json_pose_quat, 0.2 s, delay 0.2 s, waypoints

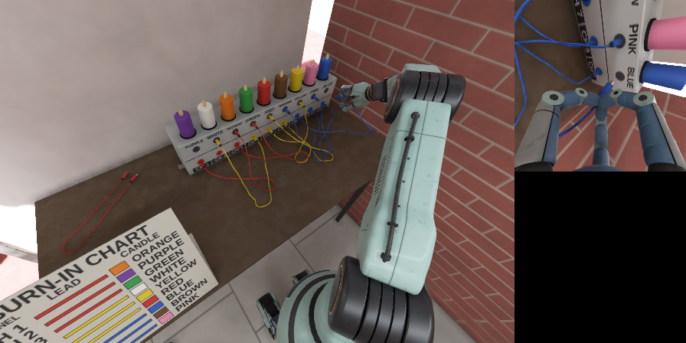R 569 -529 158, 76 -4 -64, 51 -56 65, 0, tips 0 -10 133, 5 2 130, -7 6 134. Base. Head -28 54. Camera 37 176 710, 52 -28 -81, -47 -88 0
{"arm": {"position": [0.569, -0.529, 0.158], "rotation": [0.213, 0.806, 0.415, 0.364], "gripper": 0.000, "thumb": [0.000, -0.010, 0.133], "index": [0.005, 0.002, 0.130], "middle": [-0.007, 0.006, 0.134]}, "base": [0.000, 0.000, 0.000], "head": [-0.487, 0.940]}

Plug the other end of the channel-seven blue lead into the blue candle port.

{"arm": {"position": [0.632, -0.551, 0.130], "rotation": [0.266, 0.834, 0.323, 0.359], "gripper": 0.010, "thumb": [0.000, 0.007, 0.119], "index": [-0.013, -0.008, 0.113], "middle": [0.015, -0.008, 0.111]}}
